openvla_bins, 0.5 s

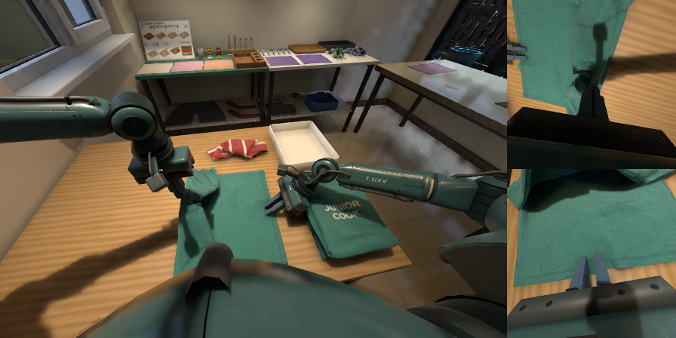R 48 125 566, -67 59 45, -17 -71 68, 13. L -178 57 444, 7 68 73, -98 16 -6, 2. Base. Head -10 46. Camera 1312, 0 -69 -72

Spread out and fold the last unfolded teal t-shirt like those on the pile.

128 128 128 128 128 128 31 72 136 124 132 146 111 1 128 128 128 128 128
